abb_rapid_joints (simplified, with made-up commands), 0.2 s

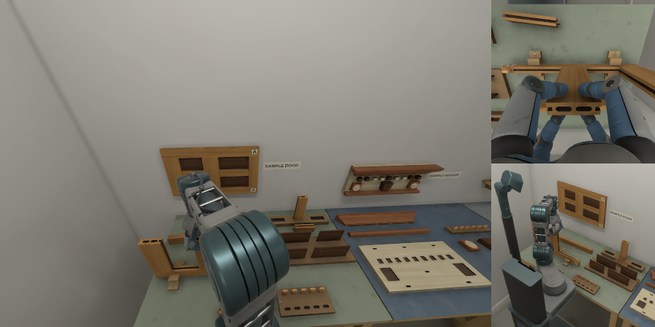R joints -62 34 -3 115 0 68 -17, 401 290 230, 0 0 -100, 70 71 0, 28, tips 0 -24 156, 24 0 156, 0 24 156, -24 0 156. Torso joints 589. Base. Camera 29 158 784, 85 -5 -52, -5 -100 0
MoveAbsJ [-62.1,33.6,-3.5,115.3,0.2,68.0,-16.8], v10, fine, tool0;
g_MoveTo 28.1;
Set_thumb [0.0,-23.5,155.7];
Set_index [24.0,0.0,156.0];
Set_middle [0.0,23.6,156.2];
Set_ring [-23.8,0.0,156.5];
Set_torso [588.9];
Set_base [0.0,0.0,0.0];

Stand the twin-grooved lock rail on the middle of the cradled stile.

MoveAbsJ [-62.0,33.5,-3.3,115.1,0.0,68.4,-16.7], v10, fine, tool0;
g_MoveTo 29.2;
Set_thumb [0.0,-25.5,155.8];
Set_index [26.0,0.0,156.0];
Set_middle [0.0,25.6,156.2];
Set_ring [-25.8,0.0,156.5];
